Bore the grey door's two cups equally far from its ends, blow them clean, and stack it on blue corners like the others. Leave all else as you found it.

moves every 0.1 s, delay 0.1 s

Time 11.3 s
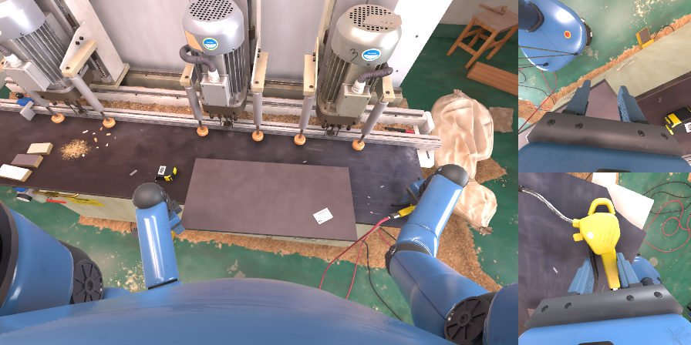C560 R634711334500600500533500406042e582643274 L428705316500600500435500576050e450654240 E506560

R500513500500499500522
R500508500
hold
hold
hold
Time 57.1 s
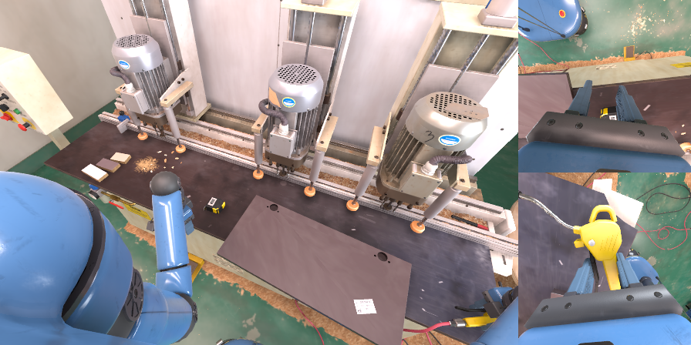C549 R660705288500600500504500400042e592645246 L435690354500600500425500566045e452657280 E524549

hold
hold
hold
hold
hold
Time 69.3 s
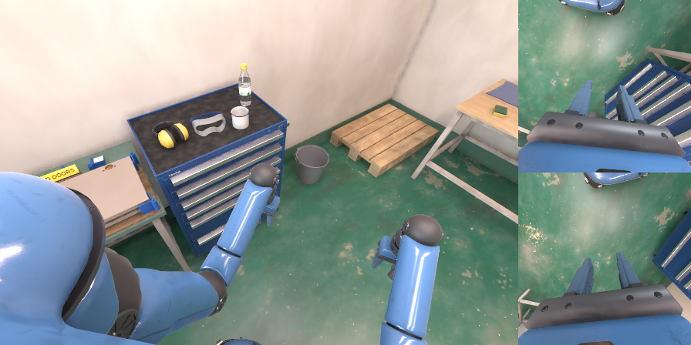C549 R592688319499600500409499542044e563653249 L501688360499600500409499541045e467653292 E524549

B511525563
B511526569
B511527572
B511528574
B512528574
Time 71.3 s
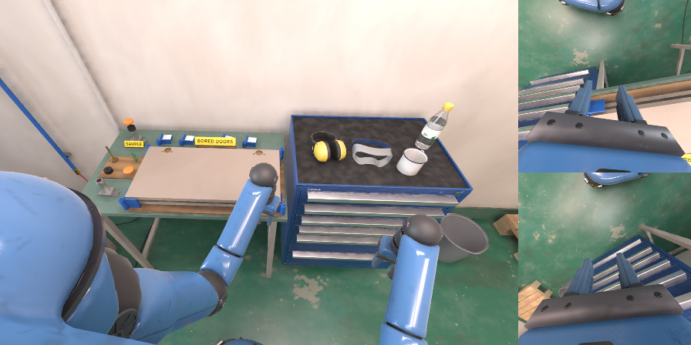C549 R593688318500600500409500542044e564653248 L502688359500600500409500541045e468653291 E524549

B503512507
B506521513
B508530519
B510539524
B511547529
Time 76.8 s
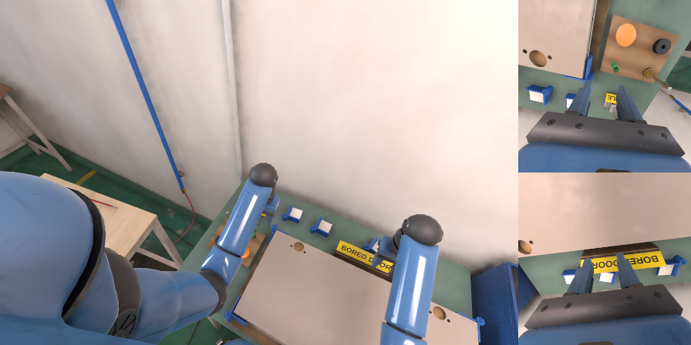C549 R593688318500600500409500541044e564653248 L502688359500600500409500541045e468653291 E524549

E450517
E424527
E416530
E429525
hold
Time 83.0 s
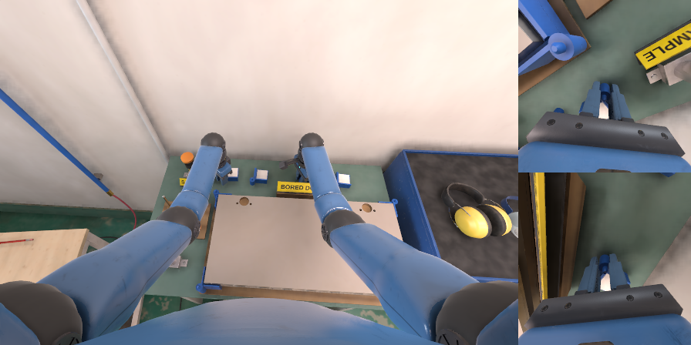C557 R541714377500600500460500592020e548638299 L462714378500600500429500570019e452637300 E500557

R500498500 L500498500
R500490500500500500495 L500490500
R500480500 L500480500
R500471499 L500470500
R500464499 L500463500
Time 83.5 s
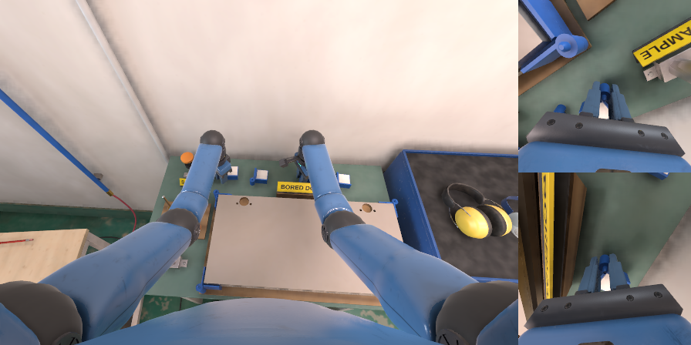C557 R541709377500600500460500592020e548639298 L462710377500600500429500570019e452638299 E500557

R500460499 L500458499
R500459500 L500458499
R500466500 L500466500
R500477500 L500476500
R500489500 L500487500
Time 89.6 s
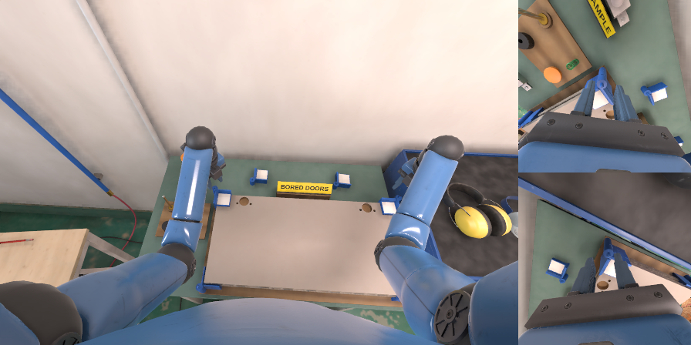C557 R620686350500600500549500413036e577643284 L460687359500600500569500572035e450648282 E500557

R484500507500531500504 L512499506500484500505
R484499507500531500500 L512499507500484499500
R484499507500531500506 L512499507500484499503
R483500508500531500500 L512499506500484500500
R483500508500531501500 L512499507500484500500
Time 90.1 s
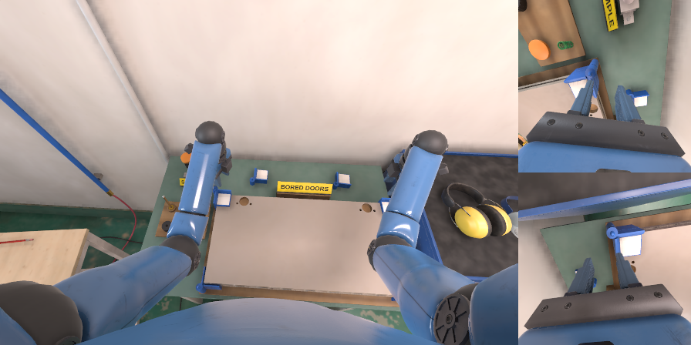C557 R611685354500600500491500400042e574644285 L467686363500600500544500590041e452646286 E500557

R484500507500530501500 L512499507500484500500
R484500507500530500500 L512499506500484500503
R484500507500531500500 L512499506500484500500
R484500507500531500503 L512500506500484500500
R484500507500531500500 L512500507500484500500
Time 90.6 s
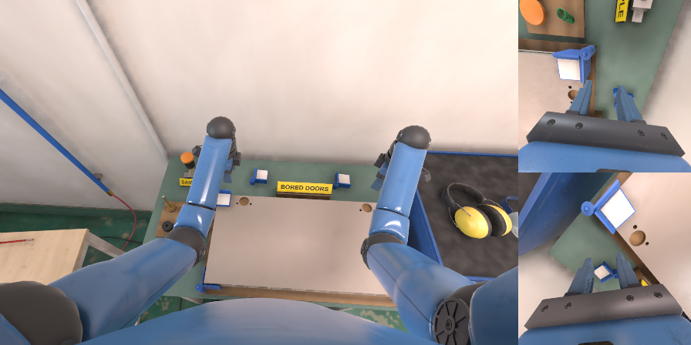C557 R602686358500600500437500422042e570644286 L473686367500600500513500599044e455643290 E500557

R484500507500531500500 L512500507500484500500
R484500508500531501500 L512500506500484500500
R484500508500531501500 L512500506501484499500
R484500508500530500500 L512501506501484499500
R484501507500531500500 L512501506500484500500
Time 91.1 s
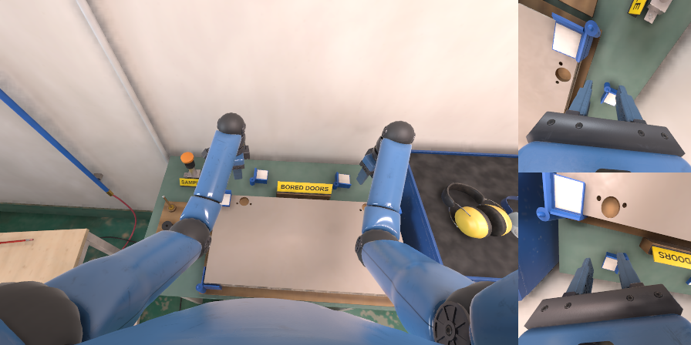C557 R593686363500600500404500471045e567643289 L480686370500600500482500598044e459640294 E500557

R484501507500531500500 L512500507500484500500
R484500507500531500500 L511501507500484500500
R484500508500530500500 L512501507500484500500
R484501508501530500500 L512502506500485500500
R484501507501531500500 L509507505500487500500
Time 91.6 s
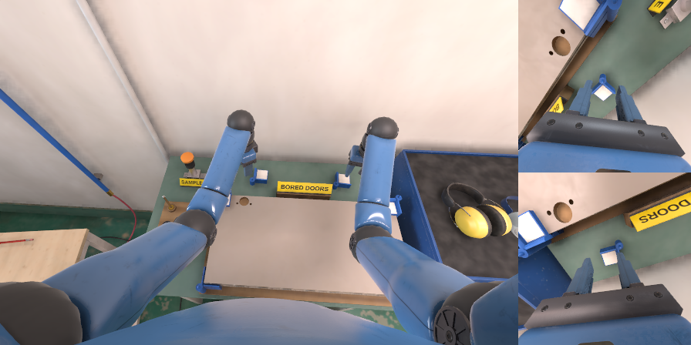C557 R584686367500600500405500530045e564643291 L487687374500600500452500588044e462637299 E500557

R484501506500531501500 L507512504500490500500
R485504507500529501500 L505519502500494499500
R487509506500526500500 L502524501500497499500
R491519504500517500500 L500524500
R496528502500508500500 L500519500501500500500
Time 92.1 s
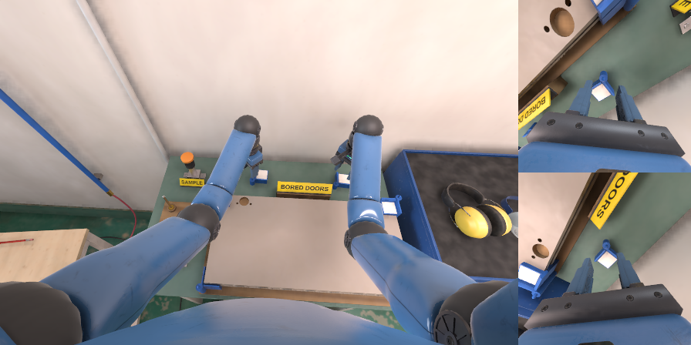C557 R575689371500600500435500576045e561642293 L490696376500600499438501579044e464634301 E500557

R499527500 L500511500
R500520500
R500510500
L500499499
R499500499
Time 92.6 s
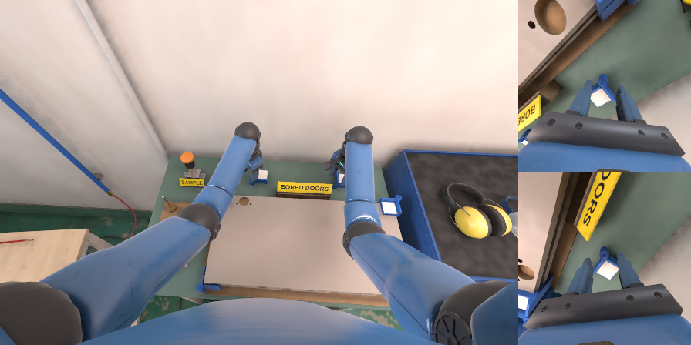C557 R574701372500600500441500581045e561642293 L490701376500600500438500579044e464634301 E500557

hold
hold
hold
R501508499500500500496 L501508500500500500496
R501516499 L502516499
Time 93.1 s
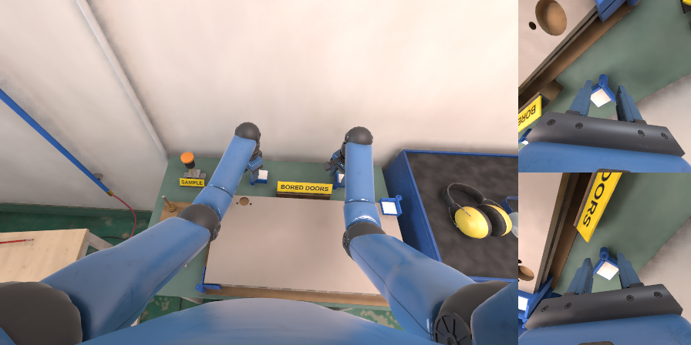C557 R574701372500600500441500581045e561642293 L491701376500600500438500579044e464635301 E500557

R500518499500500500495 L502518499500500500495
R500516500500500500495 L501516500
R500514500 L500514500
R500512500 L500512499500500500496
R500511499 L500511499
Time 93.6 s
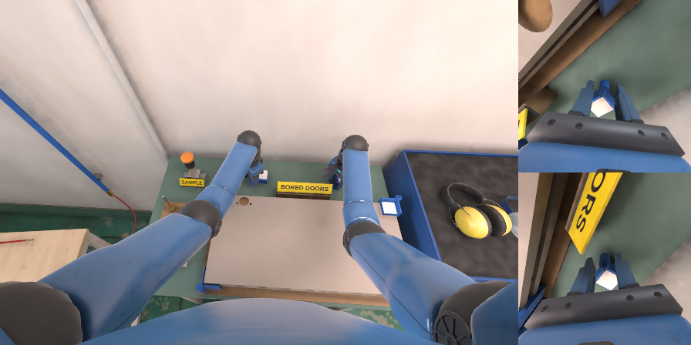C557 R574711371500600500441500581037e561642293 L491711376500600500438500579035e465633303 E500557

R500510499 L500510500
R500506500 L500506500
hold
hold
R500499500500500500495 L500500499500500500495
hold
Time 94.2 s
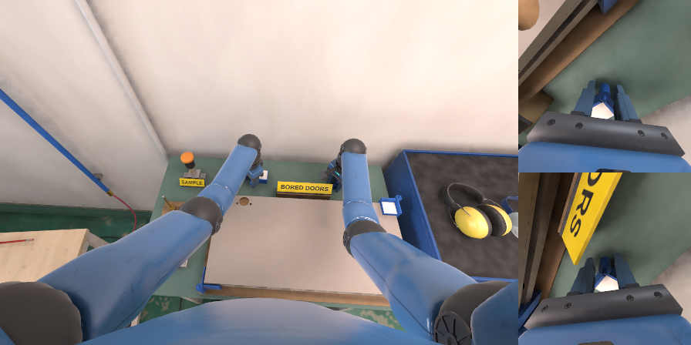C557 R574714371500600500441500581037e561641294 L491714376500600500438500579035e465632304 E500557

hold
L500500500500500500495
R500500499501500500495
L500499500500500500495
R500500500500500500495
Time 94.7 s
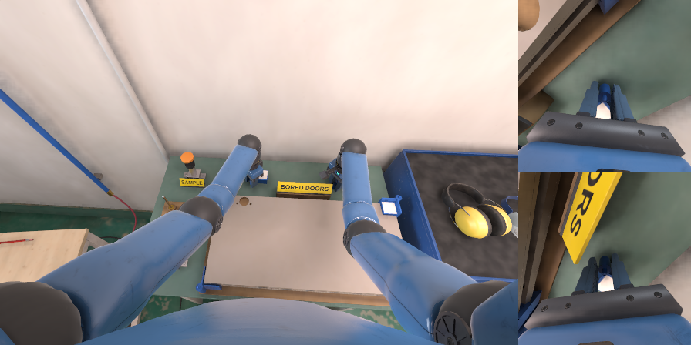C557 R574714371500600500441500581027e561642293 L491714376500600500438500579025e465632304 E500557

L500499500500500500495
R500499500500500500495
L500500500500500500495
R500498500 L500498500
R500490500 L500489500
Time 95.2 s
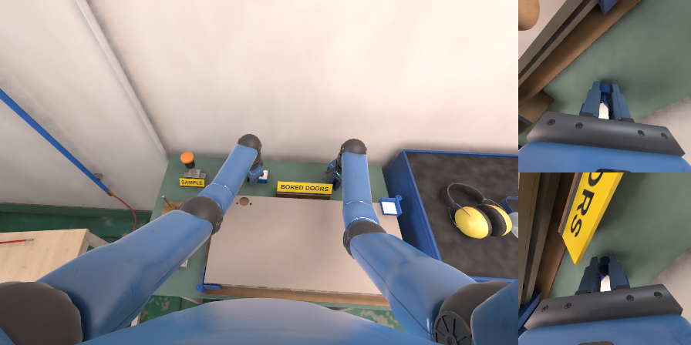C557 R574714371500600500441500581020e561642293 L491714376500600500438500579019e466631304 E500557

R500479500500500500495 L499480500
R500470499 L499470499
R500464498 L500463499
R500459499 L500459499
R500458500 L500458500500500500500
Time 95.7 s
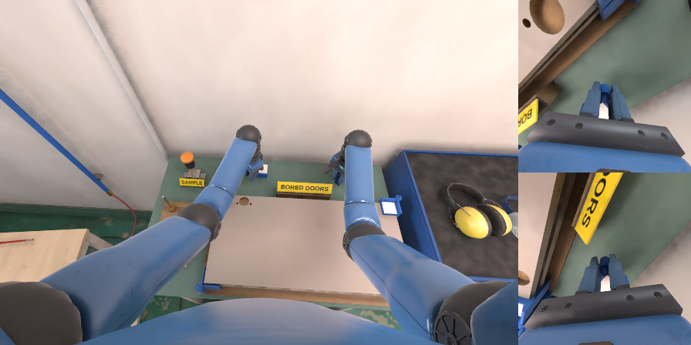C557 R574702371500600501441499581020e561643292 L491702376500600500438500579019e464634301 E500557

R500465500 L500465500
R500476500 L500476500
R500488500 L500488500
hold
hold
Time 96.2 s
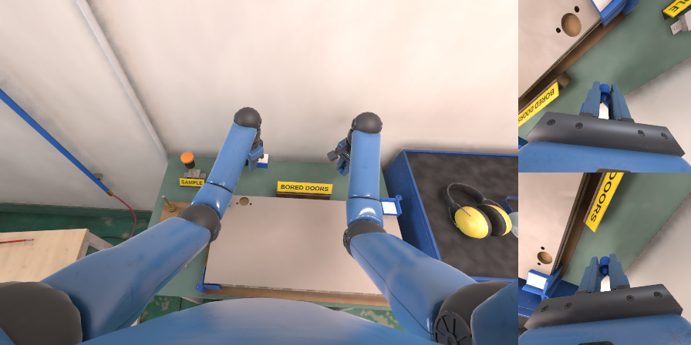C557 R574686371500600500441500581020e561642293 L491686376500600500438500579019e464635301 E500557

B499500500
B495498499
B487494499
B477490498
B468487497
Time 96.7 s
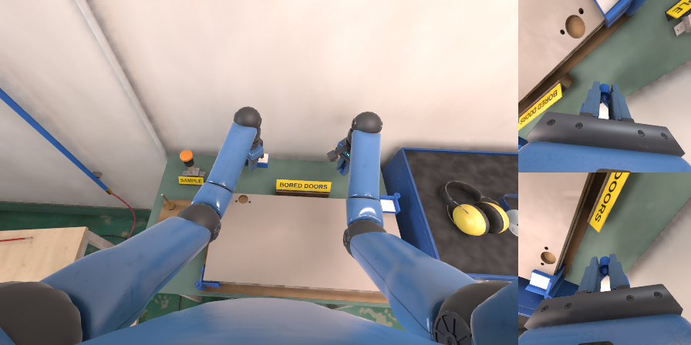C558 R575686370500600500441500581020e561641293 L491686375500600499438501579019e465634300 E500557

B460484495
B454481495
B449479495
B446478494
B444478494
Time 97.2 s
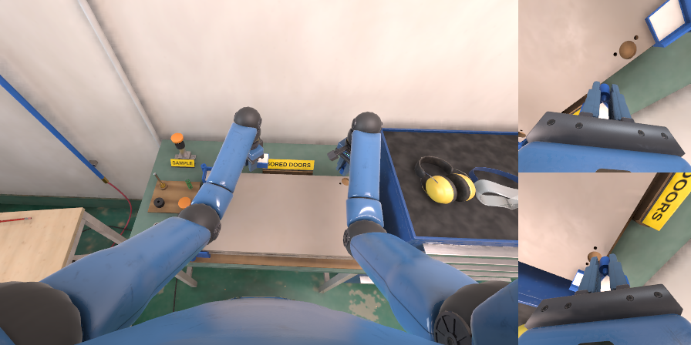C557 R574686371500600500441500581020e559642297 L491686376500600500438500579019e463634304 E500557

B444477494
B445477494
B447479494
B451480495
B457482495
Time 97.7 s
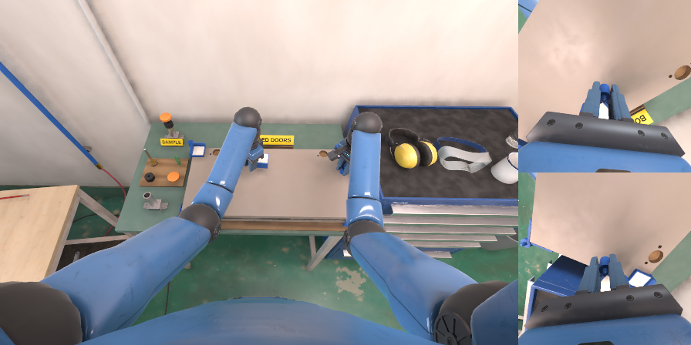C557 R574686371500600500441499581020e560642294 L491686376500600500438500579019e464635302 E500557

B464485496
B471489497
B480492498
B489495499
hold
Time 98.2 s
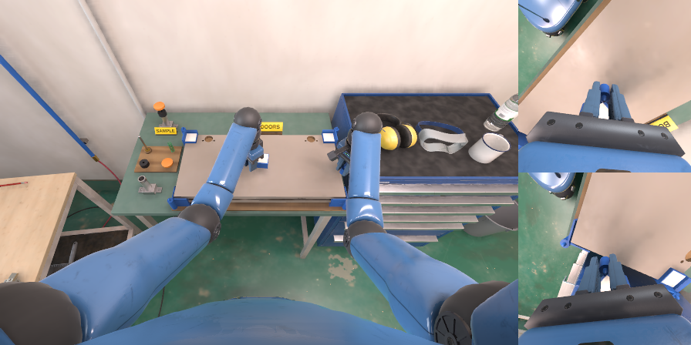C557 R574686372499600501441499581020e561642295 L491685376500600500438500579019e464635302 E500557

hold
hold
hold
hold
hold
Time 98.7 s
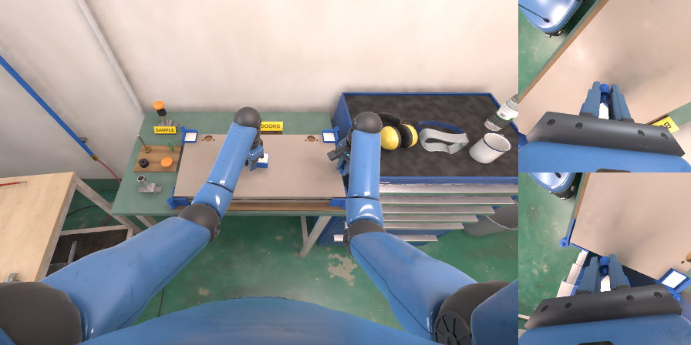C557 R574686371500600500441500581020e561642292 L491686375500600500438500579019e464634300 E500557

R501499495500493500500 L490499494 B500500500
R502500493500485500500 L477500492500499500500
R503500490500478500500 L465501489500498500500
R503500487500472500500 L457500485500498500500
R504500484500467499500 L450500481500498500500
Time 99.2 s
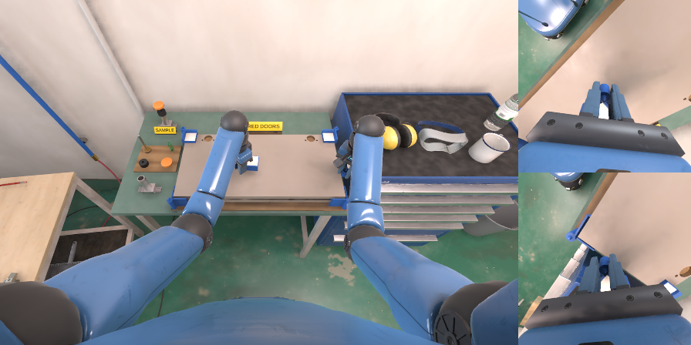C557 R576686367500600500422499562020e561643290 L479686371500600500437500578019e460639296 E500557

R506500482500464499500 L446500478500497500500
R506500482500463500500 L445500478500497501500
R506501482500463500500 L444500479500498501500
R506501483500463500500 L444501480500498501500
R505501483500463500500 L445502480499497500500
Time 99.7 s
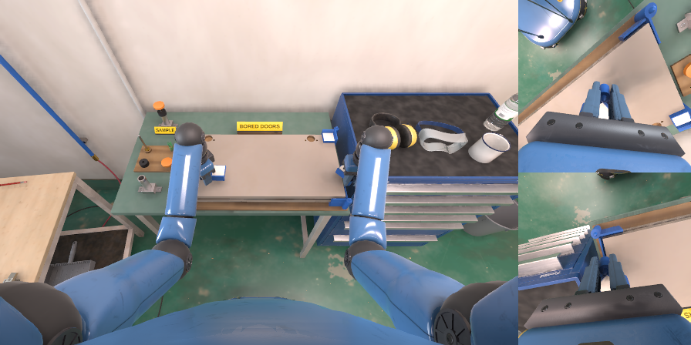C557 R579686358500600501400500497020e561647283 L449686361500600501433500575019e447647284 E500557

R505502482500463499500 L445502479499497500500
R505502483500464499500 L446502480500498501500
R504503485499468500500 L453503482500498501500
R504504488500474500500 L463505486
R503510493500485500500 L478509493500499501500
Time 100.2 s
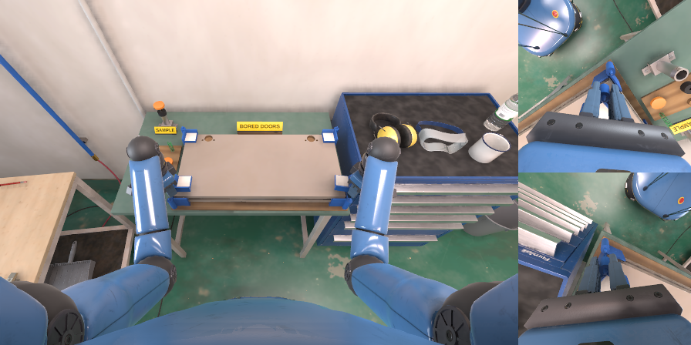C557 R581688349500600500423500437020e561650276 L421688350500600500430500571019e439650275 E500557

R501514498500495500500 L492513498
R500510500 L499510500
hold
hold
hold
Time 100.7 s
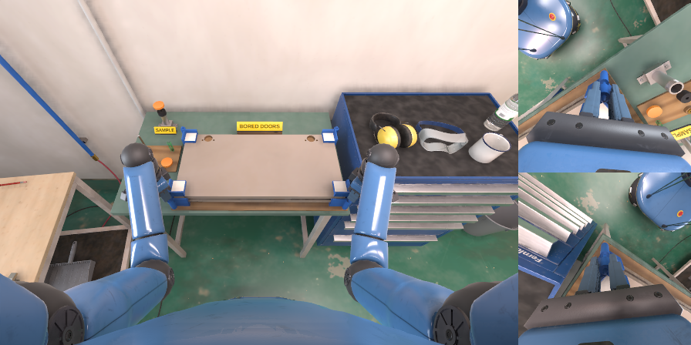C557 R582692348500600500429500430020e560651272 L417692348500600500430500571019e437651273 E500557

hold
R500499500500499500500
R501500500500499500490 L500500500500500500490
R501503500500499500500 L500503500500501499500
R501506500500499500500 L500506500500502499500
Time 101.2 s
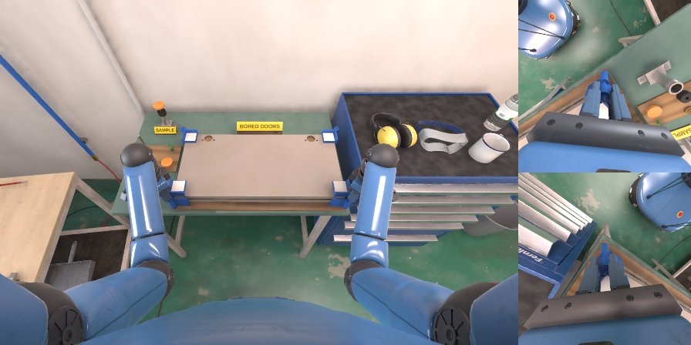C557 R582692348500600500429500429020e560651273 L417692349500600500430500571019e438651273 E500557

R500507500500499500500 L500506499
R500507499 L500506499500501500500
R500506499 L500506500
R499506500 L501506500
R500506500 L501506500
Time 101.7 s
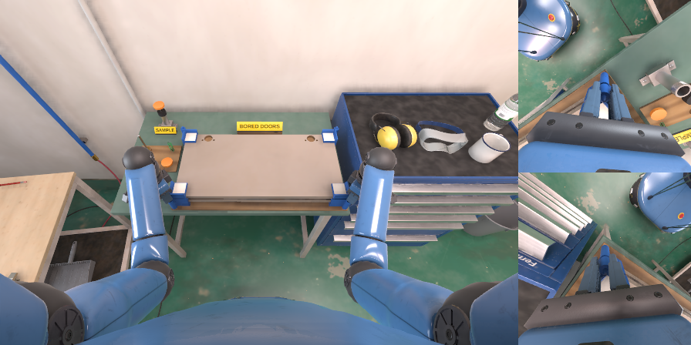C557 R582696348500600500430500428020e560651272 L417696349500600500431500573019e438651273 E500557

R500506500500499500516 L500506500500500500516
hold
R499504500499500500500
hold
hold
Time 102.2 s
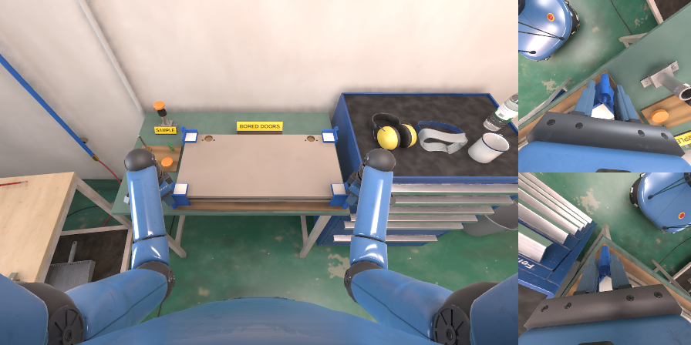C557 R582698348500600500430500428031e560651272 L417698349500600500431500573035e438651273 E500557

hold
R500497499 L500498499
R500493499 L500493499
R500488500 L500488499
R501484500 L500484500
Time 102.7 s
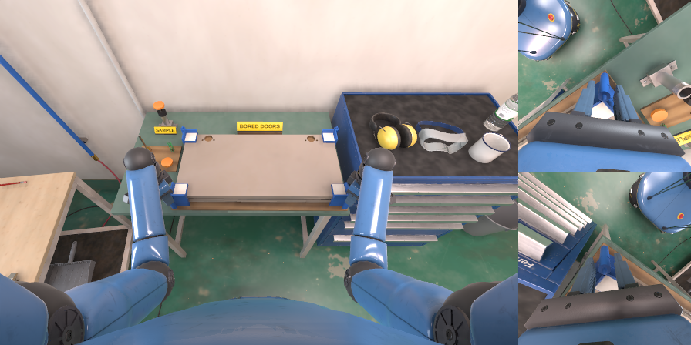C557 R582696348500600500430500428036e560651272 L417696349500600500431500573035e438651273 E500557

R501481500 L500482501
R500482500 L500482501
R499485500502500499500 L500485500502500501500
R497490501512498495500 L502490500511502505500
R495493501522496491503 L505493500522504509503
